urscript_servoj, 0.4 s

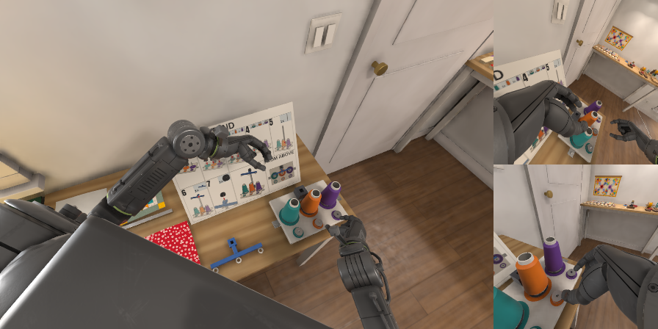R joints -13 21 -28 115 -21 -51 95, 426 -121 105, 38 48 -79, 79 -62 0, 26, tips 13 13 104, 13 65 105, 5 36 62, -8 34 56, -18 33 50. L joints 0 34 -9 123 62 -61 53, 433 113 271, -11 -85 -51, -97 -1 23, 25, tips 13 -21 104, 20 -58 105, 5 -58 105, -8 -34 55, -18 -33 50. Torso joints 883. Base. Head 23 56. Camera 118 28 741, 51 22 -83, 39 -92 0
servoj([-0.2345, 0.3644, -0.4822, 1.9993, -0.3595, -0.8898, 1.6580]) # right
rq_move(174) # right
set_thumb([0.013, 0.013, 0.104]) # right
set_index([0.013, 0.065, 0.105]) # right
set_middle([0.005, 0.036, 0.062]) # right
set_ring([-0.008, 0.034, 0.056]) # right
set_little([-0.018, 0.033, 0.050]) # right
servoj([-0.0014, 0.5889, -0.1564, 2.1521, 1.0858, -1.0728, 0.9211]) # left
rq_move(176) # left
set_thumb([0.013, -0.021, 0.104]) # left
set_index([0.020, -0.058, 0.105]) # left
set_middle([0.005, -0.058, 0.105]) # left
set_ring([-0.008, -0.034, 0.055]) # left
set_little([-0.018, -0.033, 0.050]) # left
set_torso([0.883])
set_base([0.000, 0.000, 0.0000])
set_head([0.3995, 0.9761])

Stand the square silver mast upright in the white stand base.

servoj([-0.2337, 0.3645, -0.4818, 1.9999, -0.3591, -0.8902, 1.6578]) # right
rq_move(175) # right
set_thumb([0.012, 0.013, 0.104]) # right
set_middle([0.005, 0.036, 0.063]) # right
servoj([-0.4241, 0.7313, 0.2428, 2.2363, 1.3383, -1.0483, 0.7952]) # left
rq_move(175) # left
set_middle([0.006, -0.059, 0.105]) # left
set_ring([-0.008, -0.034, 0.056]) # left
set_little([-0.018, -0.033, 0.049]) # left
